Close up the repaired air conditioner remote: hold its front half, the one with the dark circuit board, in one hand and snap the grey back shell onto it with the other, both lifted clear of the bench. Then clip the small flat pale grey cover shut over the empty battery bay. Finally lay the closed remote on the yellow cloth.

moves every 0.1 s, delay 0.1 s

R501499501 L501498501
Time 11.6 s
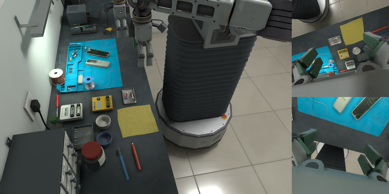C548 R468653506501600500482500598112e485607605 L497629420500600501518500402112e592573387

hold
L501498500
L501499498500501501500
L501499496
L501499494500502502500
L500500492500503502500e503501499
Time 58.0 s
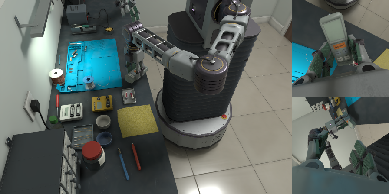C548 R480645530519533408561570538072e527637664 L487684460501600501576500435049e554622386

L504492465
L504494474
L503496486
L501498495
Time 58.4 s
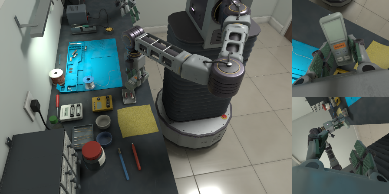C548 R480645529519533408561570538072e527637664 L488682446501600501576500436049e565620381

hold
hold
L500498487
L500496471
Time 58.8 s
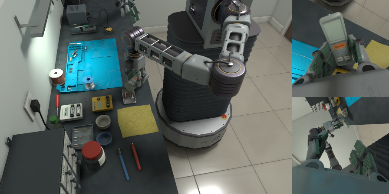C548 R480645530519533408561570538072e527637664 L488682445501600501576499435049e566620381

L499495456
L498495448
L497495443499500499500
L498495443e518495496
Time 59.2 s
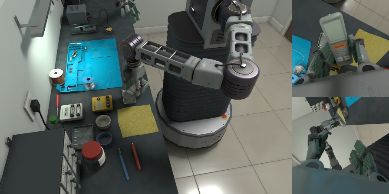C548 R480645529519533408561570538072e527637664 L487681426502600501576500435049e575619379

L500500446e516495497
L502504450500500500500
L504508460
L505509469
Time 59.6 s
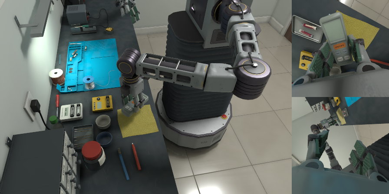C548 R480645529519533408561570538072e527636664 L487682404503600501576499435049e583618377

L503506483
hold
L501498501
hold
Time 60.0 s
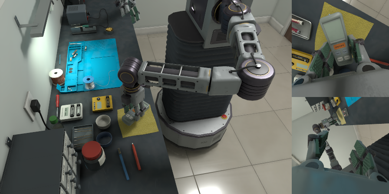C548 R480645529519533408561570538072e527636664 L487684397503600501576499435049e585618377

L501499501
L502506501
L503513501
L502517501
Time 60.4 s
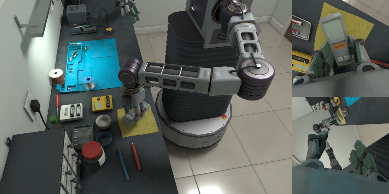C548 R480645529519533408561570538072e527636664 L488686397503600501576498435049e586618377

L501516500
L501512500
L501506501
L501502501
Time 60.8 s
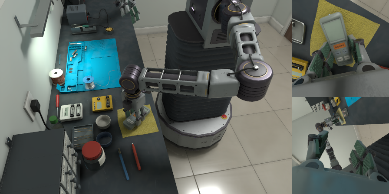C548 R480645529519533408561570538072e527636664 L488693397503600501576498435049e585619377

L501500501500500500536
hold
hold
hold
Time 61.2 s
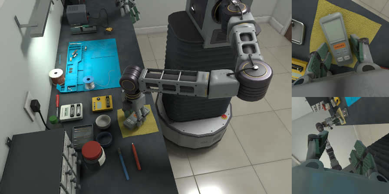C548 R480645529519533408561570538072e527636664 L488694397503600501576499435071e585620377

hold
hold
L501496501
L501484501
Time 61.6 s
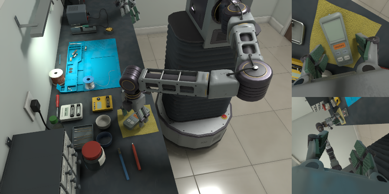C548 R480645529519533408561570538072e527636664 L488694397503600501576498435085e585620377

L501470501
L501457501
L501452501
L501455501
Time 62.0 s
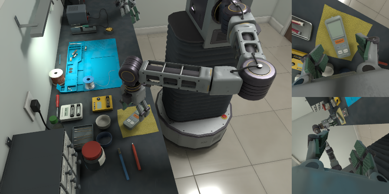C548 R480645529519533408561570538072e527636664 L488681397502600501576499435085e586618377

L501463501
L501479500
L500491500
hold
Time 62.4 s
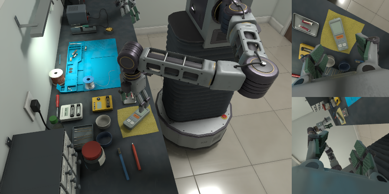C548 R480645529519533408561570538072e527636664 L488669397503600501576498435085e586616377

hold
L501499501
hold
hold
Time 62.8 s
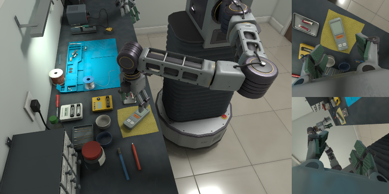C548 R480645529519533408561570538072e527636664 L488668397503600501576498435085e586616377

hold
hold
hold
hold
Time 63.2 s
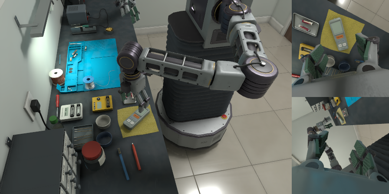C548 R480645529519533408561570538072e527636664 L488669397503600501576498435085e586616377

done
